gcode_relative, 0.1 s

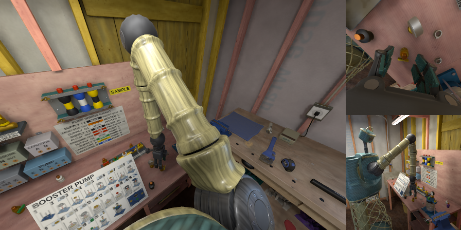R 471 -357 97, -1 0 -100, 41 -91 0, 56. Base. Head -49 35. Camera 108 -67 822, 53 -62 -58, -76 -65 0

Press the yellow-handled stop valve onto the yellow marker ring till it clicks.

G91 G1 X-0.7 Y-2.4 Z-3.3 A0.0 B0.0 C2.5 S57.0
